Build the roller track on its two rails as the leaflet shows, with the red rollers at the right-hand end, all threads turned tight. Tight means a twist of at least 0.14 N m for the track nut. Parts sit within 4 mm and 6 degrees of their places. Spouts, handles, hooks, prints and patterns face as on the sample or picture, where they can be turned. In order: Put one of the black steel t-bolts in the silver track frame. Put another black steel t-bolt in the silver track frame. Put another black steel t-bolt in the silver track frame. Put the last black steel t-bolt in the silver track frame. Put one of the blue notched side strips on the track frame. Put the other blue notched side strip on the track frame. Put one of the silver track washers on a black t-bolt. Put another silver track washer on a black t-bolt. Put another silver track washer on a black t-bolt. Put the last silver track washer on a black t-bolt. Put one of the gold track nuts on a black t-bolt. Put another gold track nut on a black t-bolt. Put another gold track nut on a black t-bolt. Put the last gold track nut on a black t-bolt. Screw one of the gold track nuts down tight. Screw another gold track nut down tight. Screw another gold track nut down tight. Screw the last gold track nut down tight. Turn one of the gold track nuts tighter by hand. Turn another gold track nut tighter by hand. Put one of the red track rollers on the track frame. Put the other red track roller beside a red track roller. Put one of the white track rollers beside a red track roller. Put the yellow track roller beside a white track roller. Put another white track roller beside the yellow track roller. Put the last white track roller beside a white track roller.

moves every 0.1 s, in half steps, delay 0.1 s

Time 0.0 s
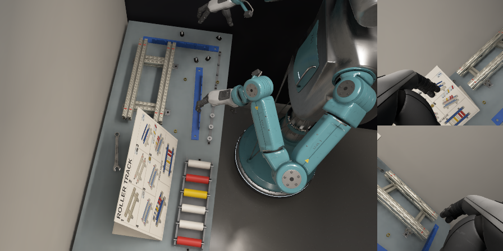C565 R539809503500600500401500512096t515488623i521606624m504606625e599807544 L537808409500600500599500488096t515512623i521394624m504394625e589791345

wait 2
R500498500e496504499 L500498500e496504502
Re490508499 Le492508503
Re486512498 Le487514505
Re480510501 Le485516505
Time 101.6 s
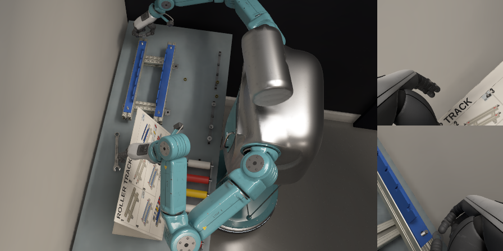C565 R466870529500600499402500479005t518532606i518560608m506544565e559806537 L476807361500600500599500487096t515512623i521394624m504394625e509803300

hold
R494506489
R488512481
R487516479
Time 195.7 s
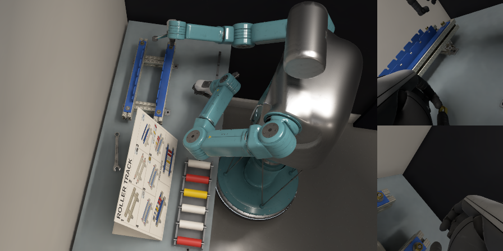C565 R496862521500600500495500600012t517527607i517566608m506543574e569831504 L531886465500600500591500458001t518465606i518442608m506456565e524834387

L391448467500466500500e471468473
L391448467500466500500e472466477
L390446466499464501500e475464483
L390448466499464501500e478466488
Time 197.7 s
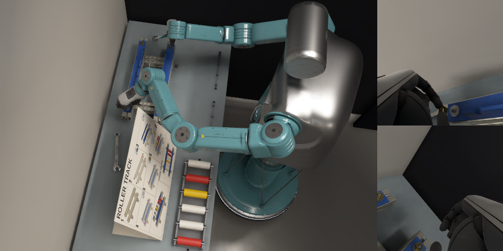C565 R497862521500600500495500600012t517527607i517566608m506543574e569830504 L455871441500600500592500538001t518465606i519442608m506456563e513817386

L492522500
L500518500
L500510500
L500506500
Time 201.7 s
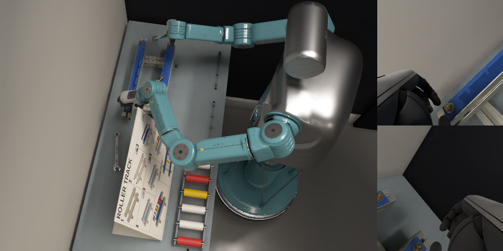C565 R496862521500600500495500600012t517527607i517566608m506543574e569831504 L460868441500600500599500485012t518472606i517434608m506457574e511816369

L608450486499488499500e500494473
L608450486499488499500e498492485
L607450488499490499500e498496496
L608450486500490497500e499500507
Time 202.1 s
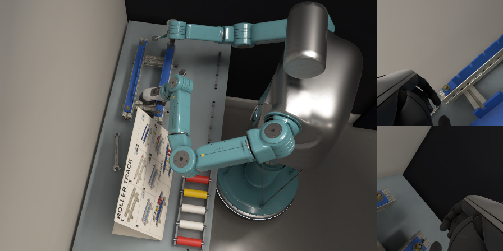C565 R496862521500600500495500600012t517527607i517566608m506543574e569831504 L483858438499600500600501493012t518472606i517434608m506457574e512816363

L607450488500490497500e495490517
L594456489499490499500e488474524
L578464493499492499500e481456529
L555476494499494499500e481448523
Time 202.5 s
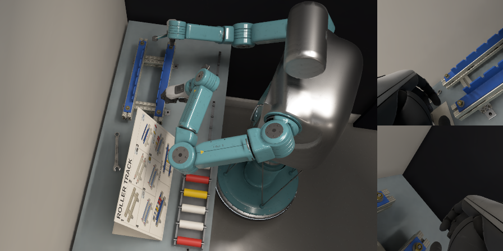C565 R496862521500600500495500600012t517527607i517566608m506543574e569830504 L502848436499600501600501499012t518472606i517434608m506457574e511813365

L534484496e485452516
L518492498e492470512
hold
hold
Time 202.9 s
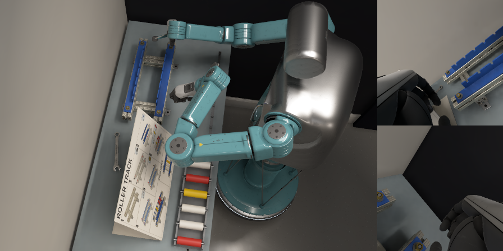C565 R497862521500600500495500600012t517527607i517566608m506543574e569831504 L511845435499600500600501502012t518472606i517434608m506457574e507804369

hold
B501500501
B505501509
B512502524
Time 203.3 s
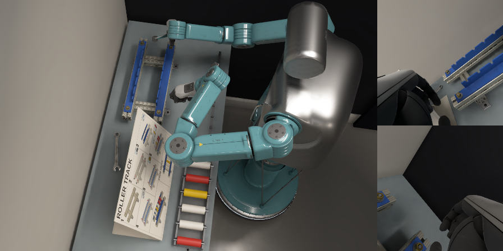C565 R496862521500600500495500600012t517527607i517566608m506543574e569831504 L510845435500600500600500502012t518472606i517434608m506457574e507804369

B521502540
B528503553
B532504562
B534504565
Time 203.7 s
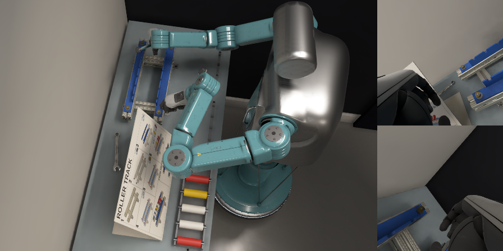C565 R478862509500600500484500599012t517527607i517566608m506543574e552831500 L502845425500600500599500513012t518472606i517434608m506457574e506804359

B533504563
B529504556
B523503545
B515502530
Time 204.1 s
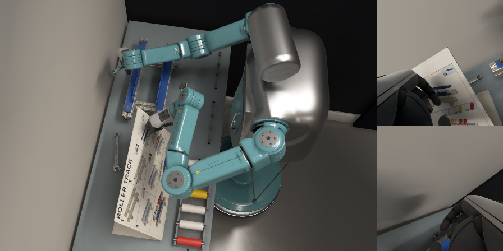C565 R447863481500600500463500593012t517527607i517566608m506543574e524831489 L488845404500600500594500533012t518472606i517434608m506457574e506804342

B506501514
hold
hold
hold
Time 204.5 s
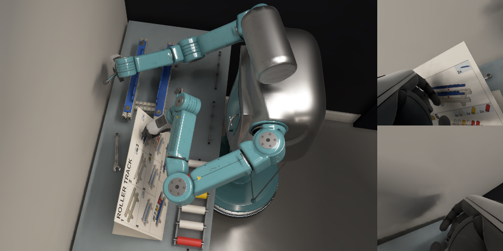C565 R443862475500600500460500592012t517527607i517566608m506543574e516831485 L486845400500600500593500537012t518472606i517434608m506457574e507804337

hold
hold
hold
R512494517500486500500 L500492527500494500500i500501499e481476532
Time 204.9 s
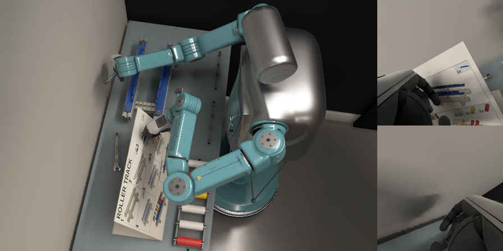C565 R443862475500600500460500592012t517527607i517566608m506543574e517831485 L486845400500600500593500537012t518472606i517434608m506457574e507804337

R525488532500472500500 L499486557500488500500t500497499i500503498m500500499e466452569
R539484550500460500500 L498480591500482500500t500498500i500502500m500500501e460438605
R544480555499452499500 L498480610500478500500i500501500m500500501e468434631
R547478558499448499500 L500496617500476500500t500497499i500503499m500500498e483436642
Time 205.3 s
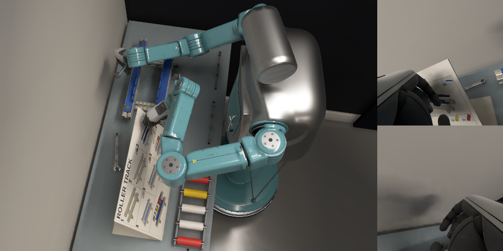C565 R449860483500600500440500580012t517527607i517566608m506543574e521836495 L486842414500600500589500546009t518470606i518436607m506457574e501796350

R544478555500450500500 L501520610500478500500t500499500i500501500m500499500e498448632
R537482545500460500500 L500564579500484500500i500501500e506498596
R528486532500470500500 L499604545500490500500i500499501m500500502e512570555
R513492515501484499500 L498618526503494500500m500500501e518614528
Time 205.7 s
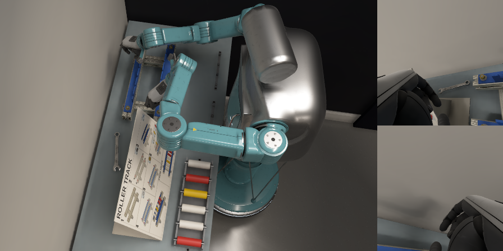C565 R457855494499600500417500556012t517527607i517566608m506543574e532840514 L485850434500600499581501559007t518469606i518437607m506456574e499787377

L501610520e525618517
L501588514501498501500e526594510
L500564506e523566505
L500534500e513536498
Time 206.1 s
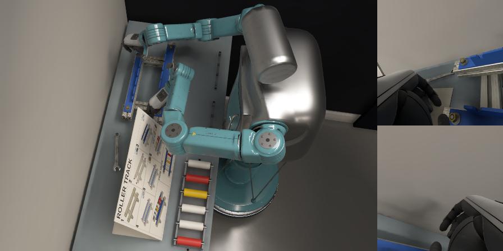C565 R458855495500600501415500552012t517527607i517566608m506543574e534840517 L485871438500600500579500561008t518469606i518436608m506456574e504809382

hold
hold
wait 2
L500500500
R501502501 L501500501
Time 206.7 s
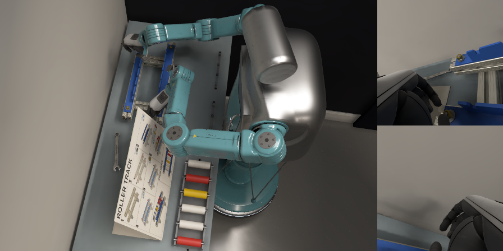C565 R458855495500600501415500553012t517527607i517566608m506543574e534840517 L485874438500600500579500561008t518469606i518436608m506456574e505814382

hold
R501500501
hold
hold
R502506513500476500500t500503500i500497500 L501508499
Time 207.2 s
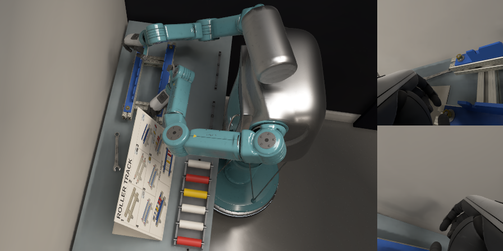C565 R458855495500600500415500553012t517527607i517566608m506543574e534840517 L485874438500600500579500561008t518469606i518436608m506456574e505814382

R504512525500452500500t500503499i500498499 L500514497499502499500e506516497
R505514532499444501500t500502500i500498500 L499516499e508522494
R507514531497442500500t500502499i500498499 L500514500500502500500e508520497
R505514530499442499500t501504498i501495498m500500497 L500510500
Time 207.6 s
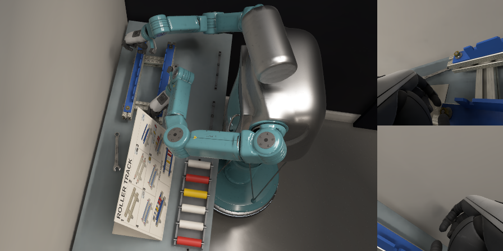C565 R459857500500600500403500523009t517530606i518564608m506543574e540839526 L486877438500600499580500560008t518469606i518436608m506456574e506817382

R504514531500444500500t500499500i500499500m500501500
R504514531499444501500t500499501i500501501m500500501
R505514532500444500500
R504514531500444500500
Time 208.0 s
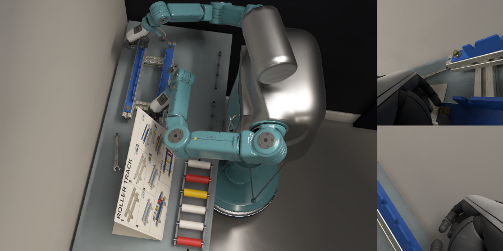C565 R460860507500600500402500481008t517531606i518563608m506543574e547835536 L486877438500600500580500560008t518469606i518436608m506456574e507818381

R504514531500442500500
R505514530500442500500
R505514530500444500500
R505514530500444500500
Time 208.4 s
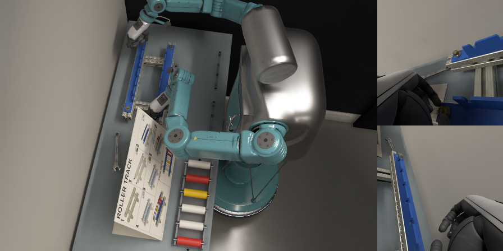C565 R461863513500600500418500442008t517530607i518563608m506543574e548830541 L486877438500600500580500560008t518469606i518436608m506456574e507818381

R505514530500442500500
R505514530500442500500
R504514528500442500500
R503518530500444500500
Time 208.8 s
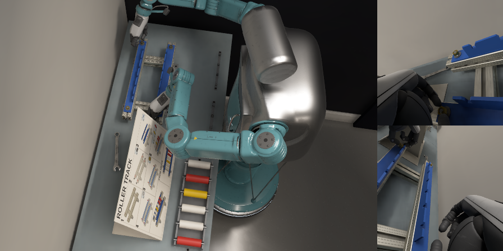C565 R462866520500600500449500414008t517530607i518563608m506543574e543827541 L486877438500600500580500560008t518469606i518436608m506456574e507818382

R504522528500448500500
R504530520501462501500
R502536510503478500500
R500526506503490500500
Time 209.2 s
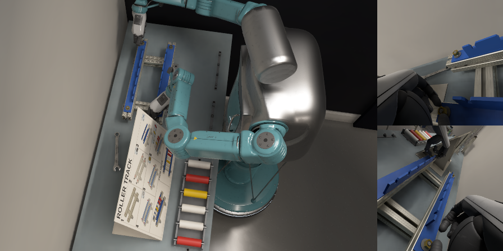C565 R463872524500600499479499402008t517530607i518563608m506543574e533823536 L485877438500600500580500560008t518469606i518436608m506456574e507818382

hold
hold
hold
R501506501500504500500 L500500500500496500500t500495500i500505500
R500514503500506500500 L499500499500492500500
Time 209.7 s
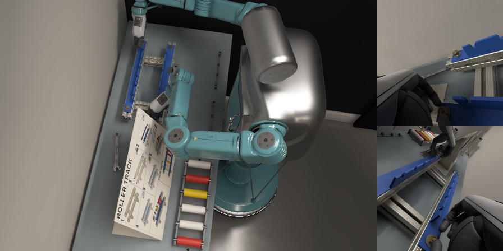C565 R463874525500600500482500402008t517530607i518563608m506543574e532823535 L486877438500600500580500560008t518469606i518436608m506456574e507818382

R499516501500506500500 L500500500500498500500i500505500
R500516500500506500500 L500500500500514500500t500501500i500501500
L497500500500548500500t501497497i501506496m500500498
R500502500500502500500 L496500499500580500500t501490494i502511493m500500497e483486433
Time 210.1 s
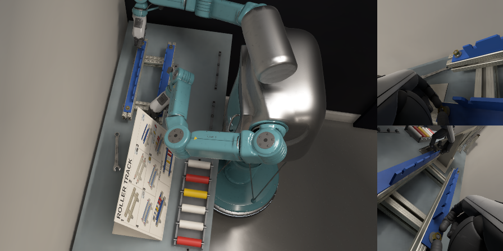C565 R463877525500600500478500402008t517530607i518563608m506543574e533824535 L486877438500600500580500561002t517465606i518440608m506456574e507818381

L497500500500598500500t502486492i503514491m500500497
L497500500500602500500t501487493i502512493m500500497
L496500502501602499500t501486493i502513493m500500497
L497500503501602499500t501487494i502512494m500500497e489456424
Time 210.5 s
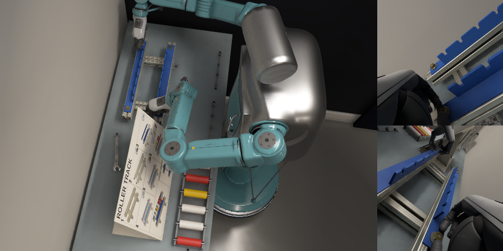C565 R463877525500600500477500403008t517530607i518563608m506543574e533824535 L485877438500600499600500497001t518466606i518442607m507456571e504813366

L499500501500602500500t501488494m500500497
L500500503500594500500t502489494i498510494m500500497e493448455
L497500500501558499500t502490495i502510495m500500497
L497500500501522499500t502491495i502509495m500500497
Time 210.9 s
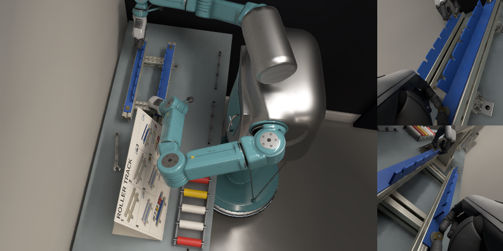C565 R463877525500600500477500403008t517530607i518563608m506543574e533824535 L485877438499600499572500431001t517466606i518442608m507456567e502804353

Lt501492495i501508495m500500497
Lt501493496i501508496m500499498
Rt500503500i500497500 Lt501494497i501506497
R500500500500496500500t500505500i500495500 L500500500500504500500t500498499i500502499m500500501
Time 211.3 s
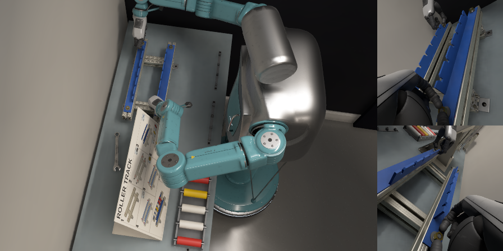C565 R463877525500600500477500403008t517530607i518563608m506543574e533824535 L484877439500600500565500424001t518466606i519442608m507456564e502802352

R500502500500492500500 L500500500500506500500t500501500i500499500
R499502499500498500500i500496500 L500502500500500500500i500498500
R499500499500514500500t501500499i501497499 L500502500500484500500t500502501i500498500
R500502500500554500500t501506495i502492495m500500497 L503502500500446500500t500503501i500497500e505532515
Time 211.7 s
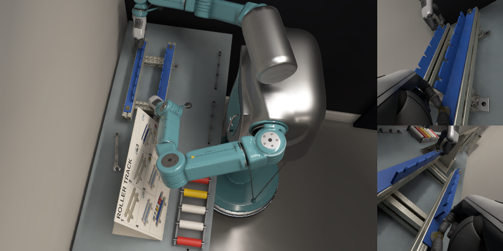C565 R463878525500600500480500402002t517534607i518559608m506543574e532824534 L484877438500600500564500423003t518467606i518441608m507456564e502801352

R500502503500592500500t502513492i503487492 L503500500500408500500t500504500i500497500
R503500503500608500500m500500497 L501498499500392500500t500502500i500497500m500501502e509554563
R503500500499610501500t501513494m500500497e587544512 L501500499500388500500m500501505
R503502497499612501500t501512495i500488494m500500497e568564476 L501500499499386501500i499499500m500500506
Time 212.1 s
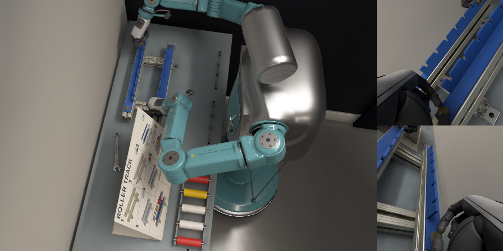C565 R462878525501600501438501422001t518534605i521558607m506543572e547830541 L485878438501600500591499459008t518470607i518438608m507456565e503810359

R504502498499616501500t501511495i499489494m500500497e546568456 L504500498499386501500m500500506
R504502501500618500500t501510495i498490494m500500497 L503498500499386501500m500500505
R503502503500618500500t502509495i497491494m500500497 L504500501499384501500e533530594
R501502501501618501500t502508496i500491495m500500497 L504502501497384500500e519486594
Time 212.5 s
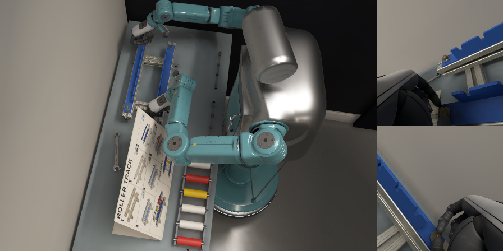C565 R463878525501600499400501503001t517535606i520558608m506543568e557842534 L485877438500600501587499549008t518470607i518437608m507457572e507820378

R503502500503612500500t502508496i501492496m500500497 L504500501497390500500e509458585
R501500499503574500500t501508496i501493496m500501498 L501496501499428501500e505466554
R500500500501530499500t501507496m500501498 L501498501501472501500
Rm500501499
